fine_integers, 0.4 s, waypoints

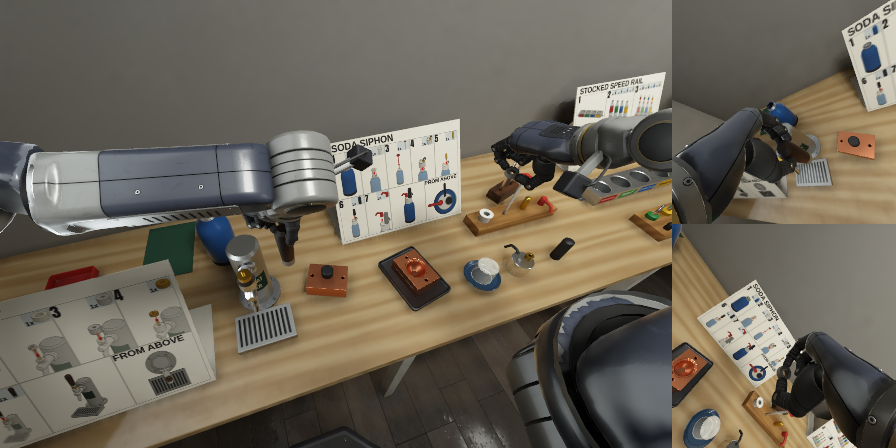R 421 -459 376, 27 -20 -94, 94 27 21, 9, tips 17 30 106, 18 62 108, 6 45 64, -10 42 58, -22 41 52. L 445 -36 332, 0 1 -100, -94 -33 0, 24, tips 16 -28 124, 24 -67 125, 6 -67 125, -11 -42 56, -22 -42 51. Base. Head -17 49. Camera 108 -26 725, 63 -19 -75, -30 -95 0
42102,-45929,37567,17135,22116,57,860,1746,2967,10622,1819,6187,10764,639,4468,6410,-989,4236,5758,-2164,4147,5175,44529,-3605,33248,-25549,18181,95,2429,1563,-2759,12400,2360,-6658,12477,635,-6719,12493,-1052,-4243,5612,-2212,-4202,5090,0,0,0,-3018,8494

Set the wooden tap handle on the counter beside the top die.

42072,-45849,37637,17125,22112,60,537,1692,3150,10493,1852,5702,10567,642,4473,6406,-1002,4213,5753,-2095,4060,5228,43820,-16120,22650,-21165,23215,21,981,1685,-4300,11953,2264,-5980,12301,604,-5910,12204,-1073,-4265,5598,-2156,-4159,5115,1,3,-1,-2994,8483
